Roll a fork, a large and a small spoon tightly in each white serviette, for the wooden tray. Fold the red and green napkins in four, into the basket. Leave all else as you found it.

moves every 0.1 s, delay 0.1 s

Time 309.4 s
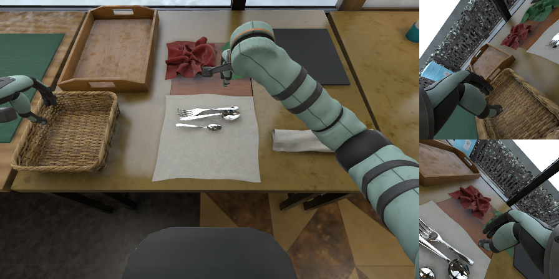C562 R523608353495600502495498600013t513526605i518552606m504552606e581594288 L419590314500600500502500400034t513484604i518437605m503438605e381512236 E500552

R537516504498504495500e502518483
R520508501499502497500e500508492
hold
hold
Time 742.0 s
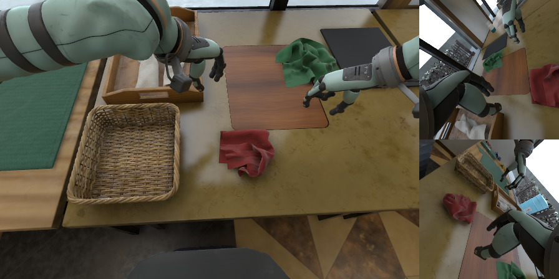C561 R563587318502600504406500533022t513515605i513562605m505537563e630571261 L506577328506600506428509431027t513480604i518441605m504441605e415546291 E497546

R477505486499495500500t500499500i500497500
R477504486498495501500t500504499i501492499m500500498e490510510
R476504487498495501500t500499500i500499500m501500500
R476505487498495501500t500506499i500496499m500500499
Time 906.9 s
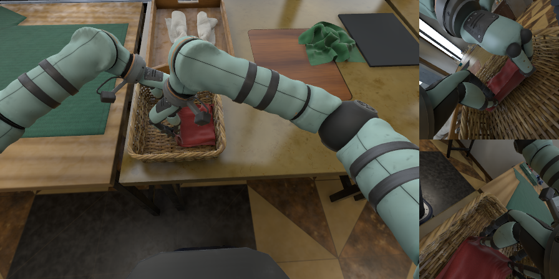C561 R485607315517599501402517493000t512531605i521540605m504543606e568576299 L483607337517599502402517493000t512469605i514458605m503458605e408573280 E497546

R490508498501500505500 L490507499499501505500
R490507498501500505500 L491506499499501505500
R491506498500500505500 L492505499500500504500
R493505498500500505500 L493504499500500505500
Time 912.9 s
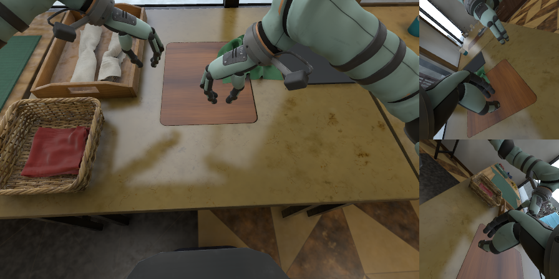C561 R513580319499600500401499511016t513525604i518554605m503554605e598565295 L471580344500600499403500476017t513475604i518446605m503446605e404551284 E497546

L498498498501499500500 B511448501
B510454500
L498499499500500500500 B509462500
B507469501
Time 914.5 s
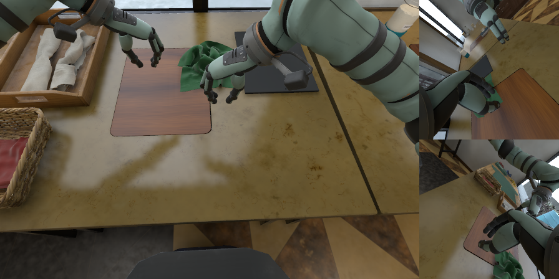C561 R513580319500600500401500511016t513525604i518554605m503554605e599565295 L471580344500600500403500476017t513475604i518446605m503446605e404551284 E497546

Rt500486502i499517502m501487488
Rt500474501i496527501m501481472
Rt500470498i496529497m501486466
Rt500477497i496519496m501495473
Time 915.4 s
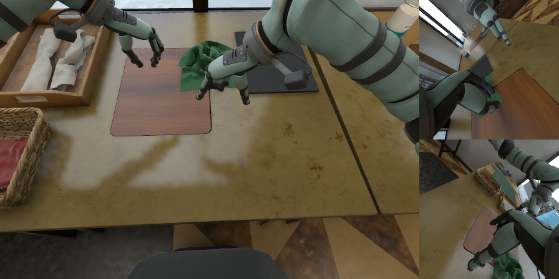C561 R513580319500600500401500511059t512490603i513586605m505536563e599565295 L471580344500600500403500476017t513475604i518446605m503446605e404551284 E497546

Lt500514502i499483502m501513488
Lt500526501i497472500m501519472
Lt500529499i496471498m501514467
Lt500523497i496480496m501505473
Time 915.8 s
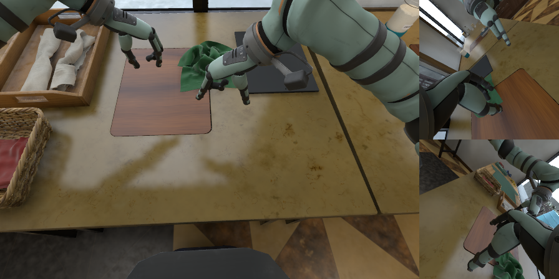C561 R513580319500600500401500511059t512490603i513586605m505537562e599565295 L471580344500600500403500476036t512493606i516425607m504463585e404551284 E497546

Lm501500486
Li499497499
Lm500499496
hold
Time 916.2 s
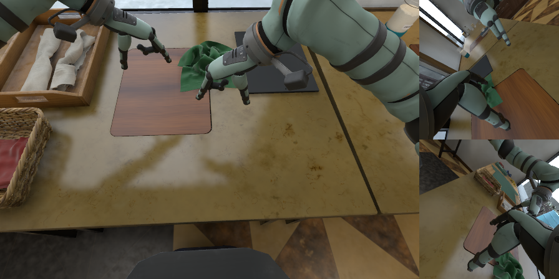C561 R513580319500600500401500511059t512490603i513586605m505537562e599565295 L471580344500600500403500476060t512510603i513411604m505464565e404551284 E497546

Rt500505501i500498500 Lt500495501i499506501
R503503507500499500500t500511501i500492500 L503502502t500488501i499513501
R507507516t500515501i500488500 L507507505t500484501i500516501
R509510521500498500500t500513500 L510510507t500487500i500514500
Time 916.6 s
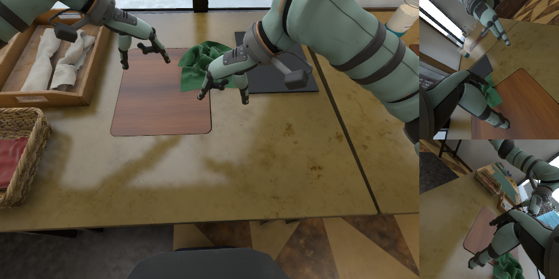C561 R514581322500600500401500510049t512497605i513580606m505537562e599566295 L472581345500600500403500476048t513503604i512420605m505463562e406552285 E497546

R509510521t500511500i500491500 L510510508t500488500i500513500
R508510521501498500500t500512500i500488500 L510510507501501499500t500487500i500512500
R508510521501498500500t500503500i500497500 L510510507t500494500i500504500
R508509521500498500500t500506500i500495500m500500499 L509510507t500501500
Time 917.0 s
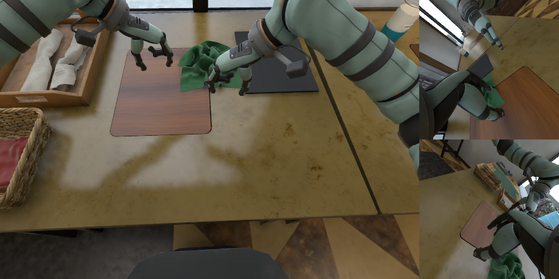C561 R517587331499600500400500507028t512512605i513567606m505537562e597568294 L476586348501600500403501477025t512487604i513436605m505463562e411555288 E497546

R509509521500498500500t500501500i500497500m500499500 L509509507t500498500i500502500
R509510521501498500500t500503500i500495500 L509509507t500497500
R509510521501498499500t500504500i500496500m500500501 L509510507t500495500
R508509521501498499500i500496499m500501500 L509510507501500499500i500503500
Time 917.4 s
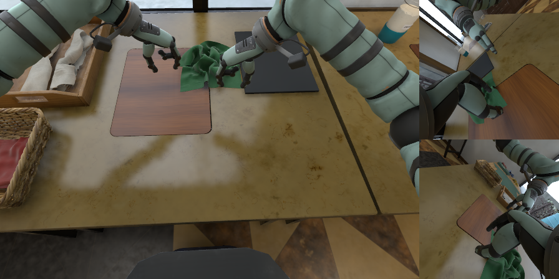C561 R521592341499600499400499504023t512514605i513563606m505536562e594570295 L480591352501600500403501477022t513485604i513438605m505463562e416557290 E497546

R507509520501498500500t500501500i500499500 L509509507t500499500i500501500
R506510518t500502500i500497500 L508510506t500498500i500502500
R503512516t500501500i500501500 L508512505t500499500i500500501
R502513515 L507512505500500500500i500500501
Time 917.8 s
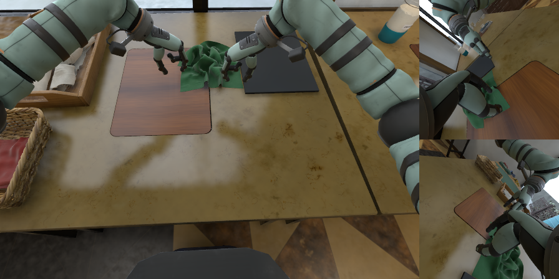C561 R524597350500600500400500501019t513517605i513560605m505537562e590570297 L484597356502600500403502477019t513483604i513439605m505463562e421560292 E497546

R501513514i500501500 L507512505i500499500
R501512514 L507512504i500500499
R501512514m500499500 L506512504
R501512514 L506512504
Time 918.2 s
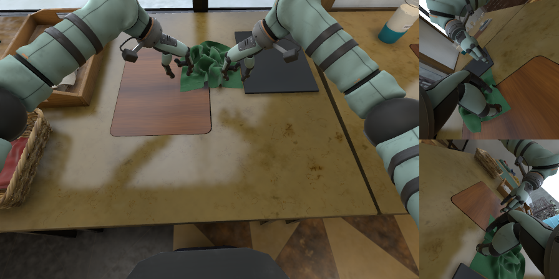C561 R524603357500600500400500502019t513517605i513561605m505537562e584571298 L487603358502600500403502477019t513482605i513439605m505463562e427563293 E497546

R501513514 L507512504
R501512514 L507512505
R501511514 L507512504
R501507508 L504507502
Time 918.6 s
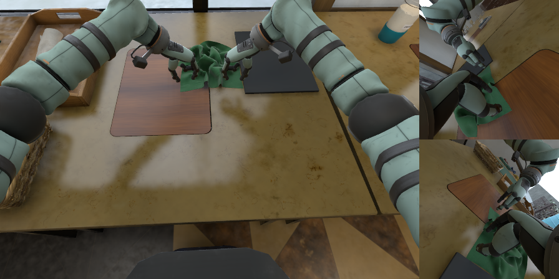C561 R525610364500600500400500501019t513517605i513561605m505536562e576570300 L490609361502600500403502477019t513482605i513439605m505463562e433565294 E497546

R500501501 L501501500
hold
R500498498
hold
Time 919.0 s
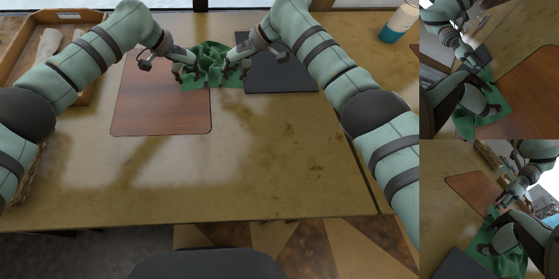C561 R525611366500600500400500502019t513517605i513561605m505536562e575570301 L491611362502600500403502477019t513482605i513439605m505463562e434565294 E497546

hold
R500501498 L499501498
R501505497 L499505499
R501506496 L499506499
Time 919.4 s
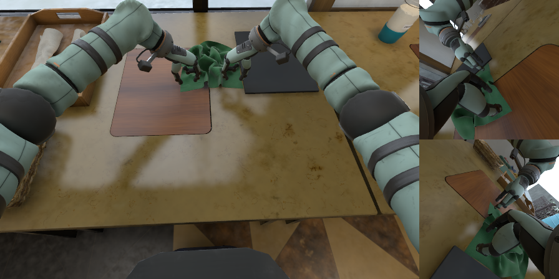C561 R525613366500600500400500502019t513517605i513561605m505536562e575570300 L491612362502600500403502477019t513482605i513439605m505463562e434566294 E497546

R500506497 L498506499
R500506497 L498505498
R500505498 L499505498
R500504498 L500504498
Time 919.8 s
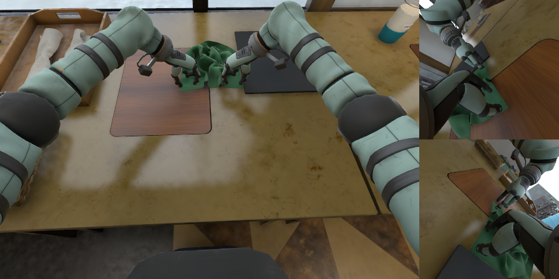C561 R525616365500600500400500502019t513517605i513561605m505536562e575572300 L490615362502600500403502477019t513482605i513439605m505463562e434567293 E497546

R500503498 L500504498
R501502498
hold
hold
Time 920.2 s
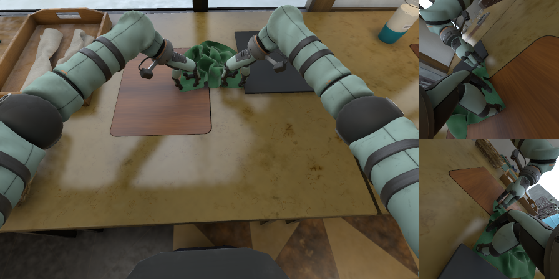C561 R525618365500600500400500502018t512518605i513561605m505536562e575572300 L490617362502600500403502477019t513482605i513439605m505463562e435568293 E497546

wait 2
R500499498 L500499499
R500500498t500499500 L500500499
R500501498 L500500498
hold
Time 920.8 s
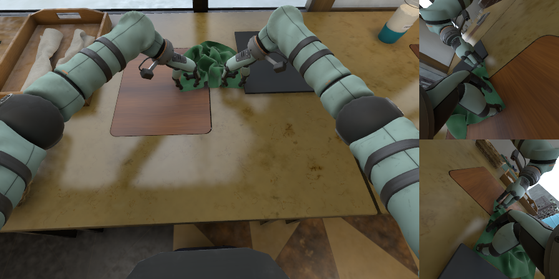C561 R525618365500600500400500502018t512518604i513561605m505536562e575573300 L490617362502600500403502477019t513482604i513439605m505463562e435568293 E497546

Rt501499500
Ri499500500
L500499499
hold
Lt500501500
Rt501501500i500499500 Lt500499500
Rt500504500i500495500 Lt500495500i500504500
L500500499
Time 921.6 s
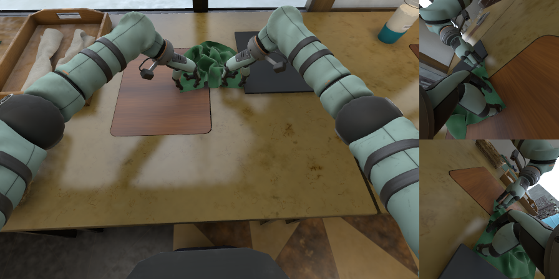C561 R525618366500600500400500502018t512518604i512560605m505536562e575573300 L490617362502600500403502477018t513481604i513439605m505463562e435568294 E497546

R500502499t500504500i500495500 L500501499t500495500
Rt500504500i500495500 Lt500495500i500504500
Rt500504500i500495500
Ri501495500 L500501499t500496500i499504500
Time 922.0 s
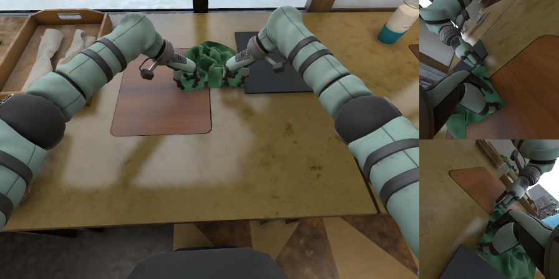C561 R525618366500600500400500502011t512522604i512555605m505536562e574572301 L490618363501600500403501477011t512477605i513444605m505463562e436568294 E497546

R501502498t501504500i501494500 Lt500495500i500504500
Ri501494500 Lt500495500i500504500
R501501499t500504500i500495500 Lt500495500i500504500
Rt500504500i501494500 Lt500495500i500504500
